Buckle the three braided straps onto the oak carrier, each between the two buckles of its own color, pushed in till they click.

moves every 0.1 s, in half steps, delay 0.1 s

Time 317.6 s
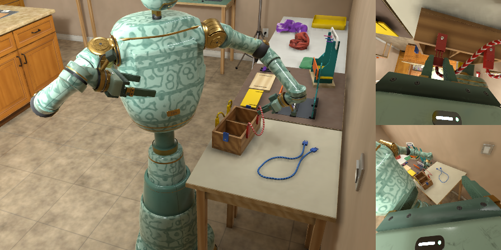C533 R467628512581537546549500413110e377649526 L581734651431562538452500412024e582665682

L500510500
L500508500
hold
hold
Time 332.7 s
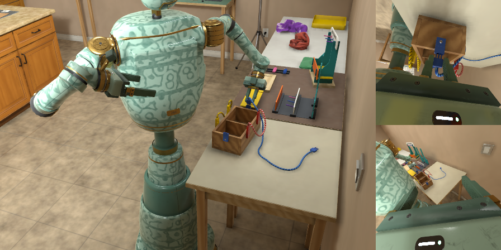C533 R467628512581537546549500413110e377649526 L572736678466570437588499452024e543643718

hold
hold
hold
L500510500
L500516500
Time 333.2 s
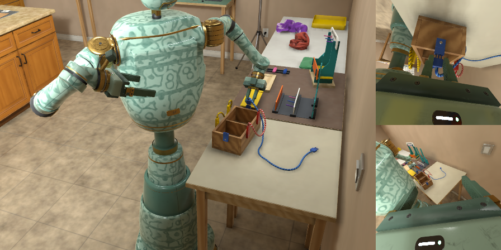C533 R467628512581537546549500413110e377649526 L572737678466569437588499452024e543644718

L500518500
L500518500
L500518500501500499500
L500512500
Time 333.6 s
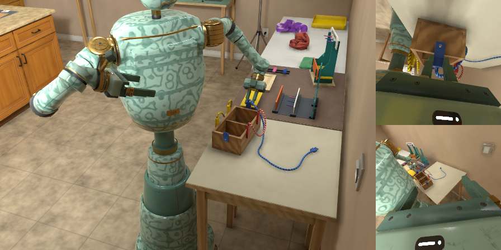C533 R466628512581537546549500413110e377649526 L572739678466569436588499452024e544647718

L500512500
hold
hold
L500504500
L500498500
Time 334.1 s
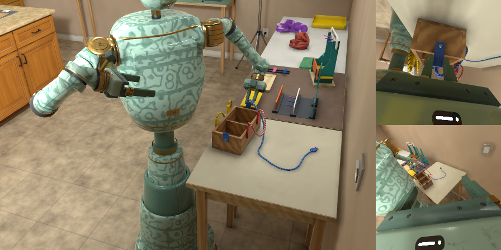C533 R466629512581537546549500413110e377649526 L572739678466569436588499452024e544647717

L500496500
hold
hold
L500498500500500500500
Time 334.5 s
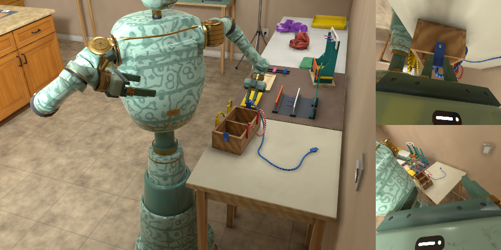C533 R467628512581537546549500413110e377649526 L572739678466570437588499452024e544646718

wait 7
L500500500500500500518
hold
hold
hold
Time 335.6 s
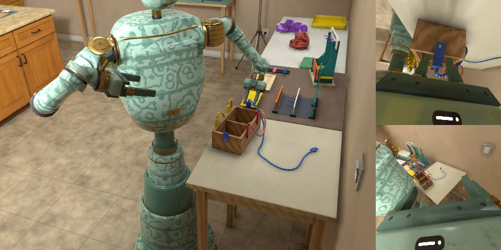C533 R467628512581537546549500413110e377649526 L572739678466570437588499452042e544646718

hold
L507486507501500499500
L517466519506502495500
L536450519513506488500
L552446504522508480500
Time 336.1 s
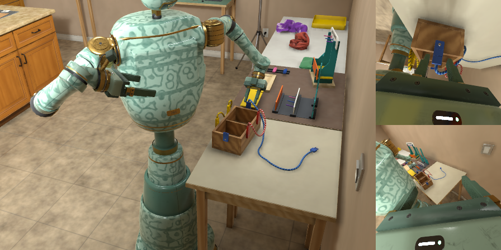C533 R467628512581537546549500413110e377649526 L573736680467572439587499451042e544643718

L562454485525508474500
L562466468527508473500
L560478453528508474500
L558488445528508474500
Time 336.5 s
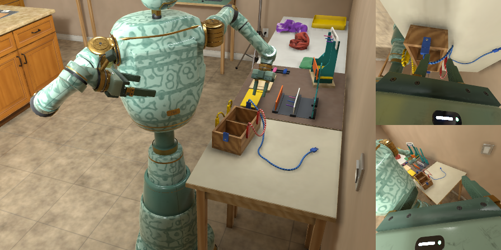C533 R467628512581537546549500413110e377649526 L585727678476586454584494445042e548630718

L557494440527508473500
L555500436527508473500
L554504432527508473500
L553508427527510473500e585482436
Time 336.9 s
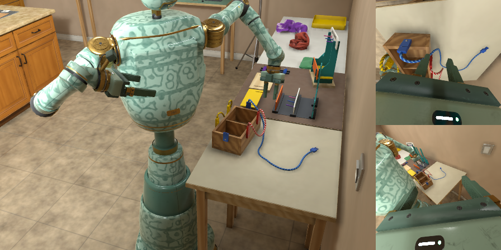C533 R467628512581537546549500413110e377649526 L597725666491596474579491439042e562621711

L552512426527510473500e578504437
L553514425528508472500e572524437
L553516427528506472500e570536431
L553520427530508473500e567544425
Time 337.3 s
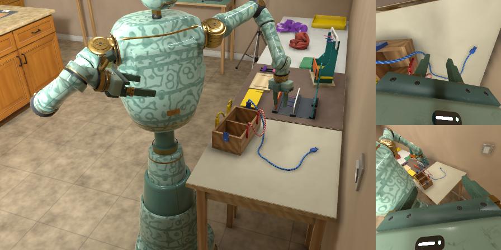C533 R467628512581537546549500413110e377649526 L607728651508599493572489431042e578621698

L555522426530508473500e565554414
L554526426528508472500
L552530426528508472500
L550532427530508473500
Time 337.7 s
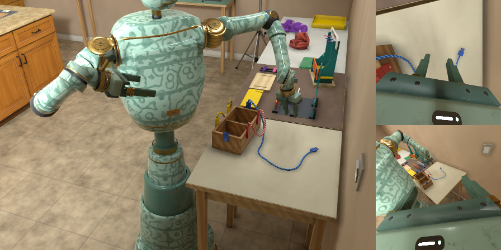C533 R467628512581538546549500413110e377649526 L618733635527596512566491425042e592631680

L550536427531508472500
L550542430531508472500
L548552434528508472500
L547564441530508473500e489576369
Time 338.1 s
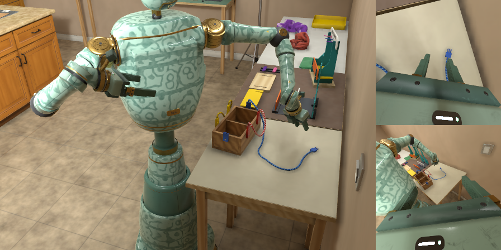C533 R467628512581538546549500413110e377649526 L628741620545585528560495420042e598645657

L537562458525508477500
L527552476518506481500
L514532495
L507512502504502496500
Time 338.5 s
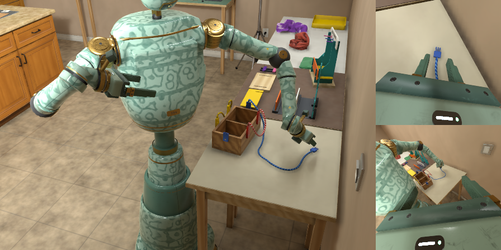C533 R467629512581538546549500413110e377649526 L636755610559571538555499416042e595659634

hold
hold
hold
hold
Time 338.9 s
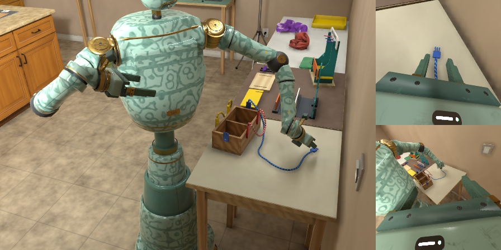C533 R467628512581537546549500413110e377649526 L636756610560570539554500416042e594661632

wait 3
L501498501
hold
hold
L503502503500498500496
L514514512500494500500
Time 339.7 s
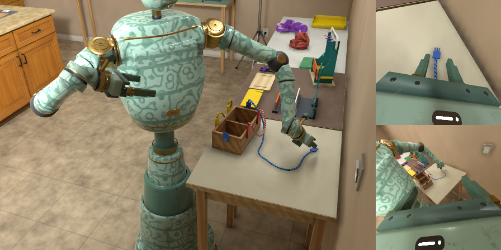C533 R467628512581537546549500413110e377649526 L637756610560570539554500416042e594661633

L524528521499490501500
L530538524499492501500
L526542522
L516534515500498500500
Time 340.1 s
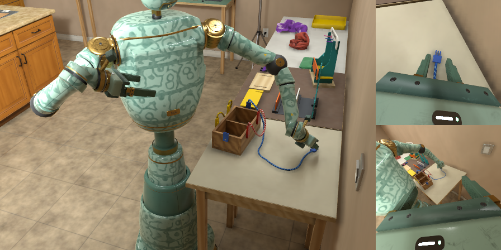C533 R467628512581537546549500413110e377649526 L641761614558570542559500419038e592665631

L510522508
L503510503
L500504503
hold
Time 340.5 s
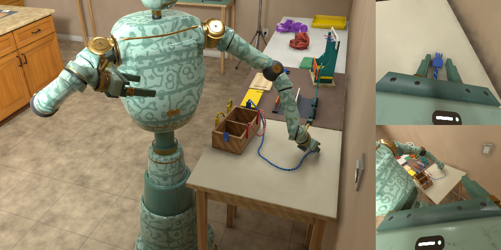C533 R467628512581537546549500413110e377649526 L644767616557570543560500420038e589670628

hold
L500500500500500500462
hold
hold
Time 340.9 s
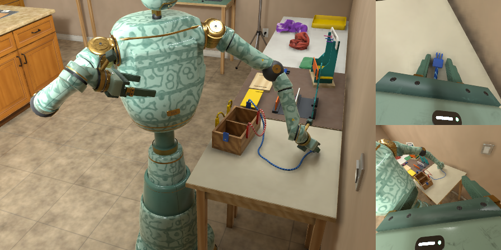C533 R467628512581537546549500413110e377649526 L644767616557570543559500420038e589670628

hold
hold
hold
L500496500
L500486500
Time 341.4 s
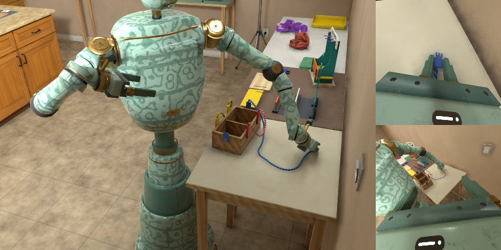C533 R467628512581537546549500413110e377649526 L644767616557570542559500420024e589670628

L500472500
L499454501
L500446500
L501462501500500500500
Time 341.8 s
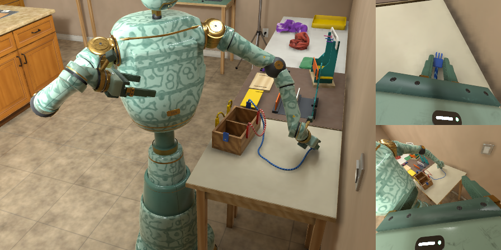C533 R467628512581537546549500413110e377649526 L644762616557570542559500419024e592665631

hold
L500498500
hold
hold
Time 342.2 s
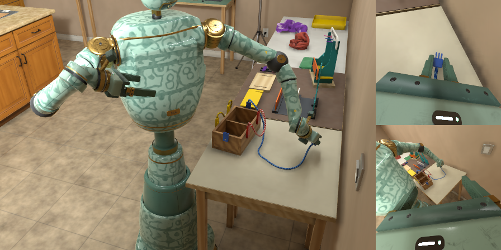C533 R467628512581537546549500413110e377649526 L644757616557570542559500419024e594662634

L496490501503504503500
L489476499508512509500
L479464498513518515500
L468462497516524518500e516462521
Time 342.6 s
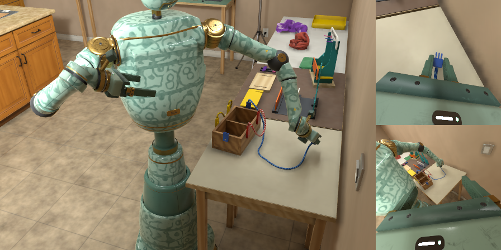C533 R467628512581537546549500413110e377649526 L643755616557571542556503417024e595660636

L459464497517526519500
L453468496519526521500
L451472496520526522500
L449474495520526522500
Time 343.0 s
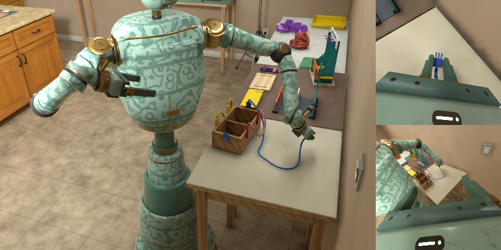C533 R467628512581537546549500413110e377649526 L635747615555573540539520410024e597653640

L448476496520526522500
L445476496519526521500
L446478497519526521500
L445480496519526521500
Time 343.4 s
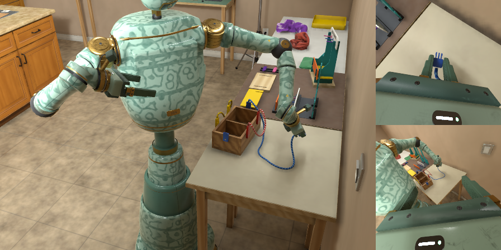C533 R467628512581537546549500413110e377649526 L624742614551576540516537409024e598650643

L445480493520526522500
L444482494520526522500
L444482494519526521500
L444484494519526521500
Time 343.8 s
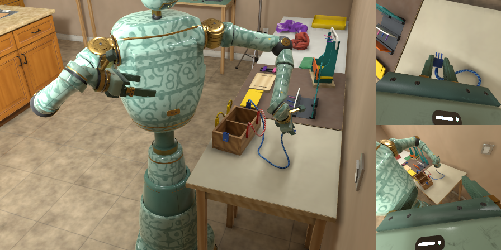C533 R467628512581537546549500413110e377649526 L612738612547578541492550414024e599648643

L442484496520528522500
L442484496520526522500
L443484497519526521500
L442484496519526521500
